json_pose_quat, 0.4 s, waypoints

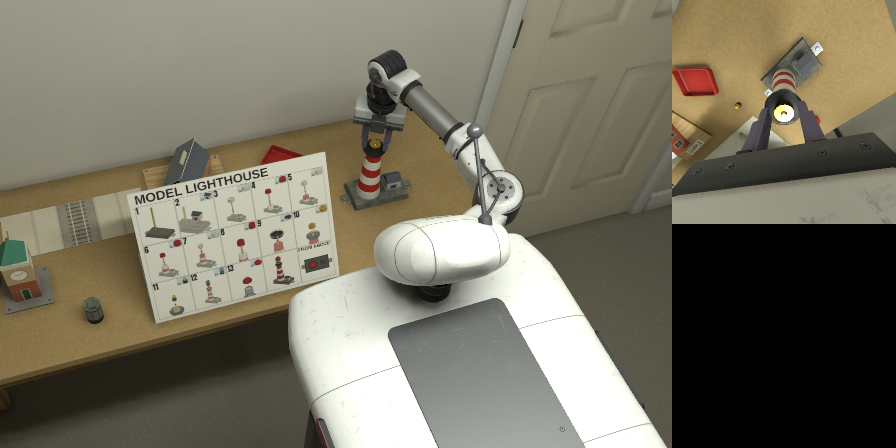R 768 -197 185, -1 0 -100, -50 -87 0, 37. Base. Camera -363 426 1548, 55 -27 -79, -35 -94 7
{"arm": {"position": [0.768, -0.197, 0.185], "rotation": [0.000, 0.966, -0.259, -0.003], "gripper": 0.037}, "base": [0.000, 0.000, 0.000]}

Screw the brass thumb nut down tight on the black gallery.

{"arm": {"position": [0.769, -0.198, 0.186], "rotation": [0.001, 0.982, 0.191, -0.002]}}
